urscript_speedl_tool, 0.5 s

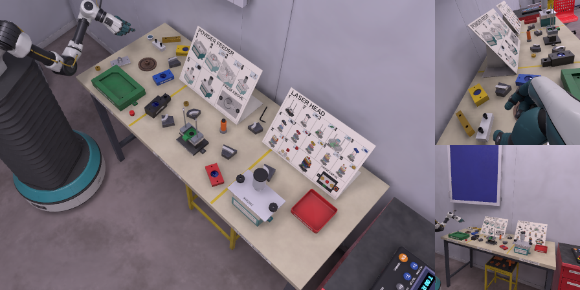R -453 1333 1610, 63 66 42, 57 -2 -82, 22, tips 15 21 125, 15 73 125, 6 43 74, -10 40 66, -21 39 59. Base. Camera 1503, 0 84 55, 100 0 0

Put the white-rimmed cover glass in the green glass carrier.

speedl(in_tool([0.000, -0.001, 0.000, 0.00, 0.00, 0.00]), a=5)
rq_move(198)
set_thumb([0.000, 0.000, 0.000])
set_index([0.000, 0.000, 0.000])
set_middle([0.000, 0.000, 0.000])
set_ring([0.000, 0.000, 0.000])
set_little([0.000, 0.000, 0.000])
set_base([0.160, 0.070, 0.051])
